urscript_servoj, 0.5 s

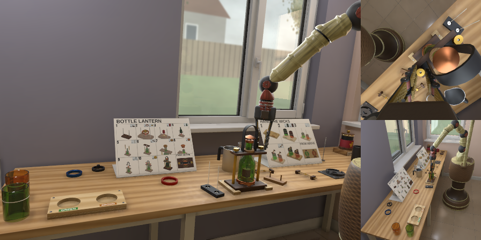R joints -41 6 33 98 0 42 -101, 419 343 205, 0 1 -100, 62 79 1, 23. Torso joints 201. Base. Camera -541 1095 486, 93 -33 -16, -33 -94 6
servoj([-0.7204, 0.1120, 0.5776, 1.7071, 0.0035, 0.7320, -1.7571])
rq_move(211)
set_torso([0.201])
set_base([0.000, 0.000, 0.0000])

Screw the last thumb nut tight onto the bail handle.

servoj([-0.7235, 0.1085, 0.5793, 1.7097, -0.0034, 0.7297, -0.6858])
rq_move(220)
